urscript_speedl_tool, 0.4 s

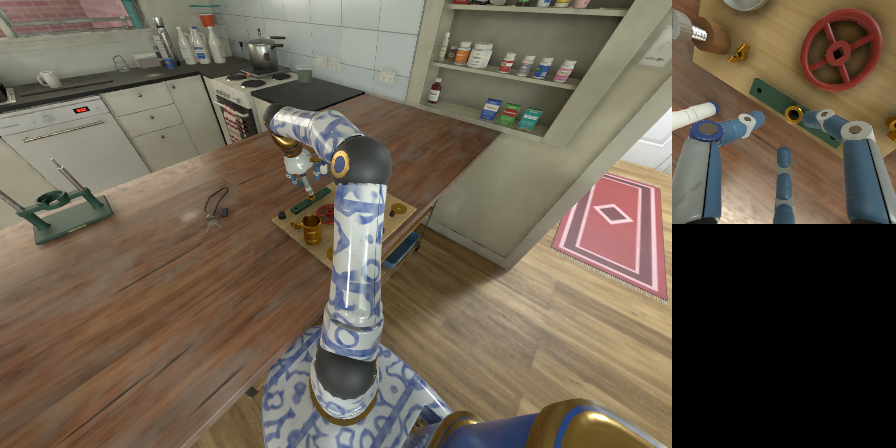R -93 467 647, 20 95 24, -69 31 -66, 50, tips 0 -33 146, 28 16 146, -28 16 146. Base. Head -46 46. Camera 555, 0 72 70, 100 0 0

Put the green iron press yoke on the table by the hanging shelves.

speedl(in_tool([-0.004, 0.009, 0.017, 0.00, 0.03, -0.07]), a=5)
rq_move(164)
set_thumb([0.000, 0.000, 0.000])
set_index([0.000, 0.000, 0.000])
set_middle([0.000, 0.000, 0.000])
set_base([0.000, 0.000, 0.000])
set_head([0.00, 0.00])
